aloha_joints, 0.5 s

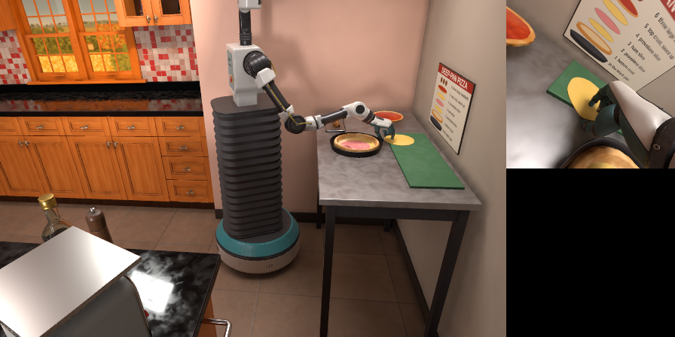R joints 23 20 81 -1 -53 25, 602 -425 22, 27 -10 -96, 88 -38 29, 19, tips 15 24 124, 14 72 126, 6 43 74, -10 40 66, -21 39 60. Torso joints 400. Base. Camera -413 -1879 740, 19 87 -46, 97 -24 -5
[0.398, 0.343, 1.412, -0.023, -0.922, 0.437, 0.19, 0.015, 0.024, 0.124, 0.014, 0.072, 0.126, 0.006, 0.043, 0.074, -0.010, 0.040, 0.066, -0.021, 0.039, 0.060, 0.400, 0.000, 0.000, 0.000]

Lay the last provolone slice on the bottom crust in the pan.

[0.408, 0.341, 1.396, -0.024, -0.913, 0.435, 0.08, 0.015, 0.032, 0.124, 0.016, 0.060, 0.126, 0.006, 0.044, 0.074, -0.010, 0.040, 0.065, -0.022, 0.039, 0.060, 0.400, 0.000, 0.000, 0.000]
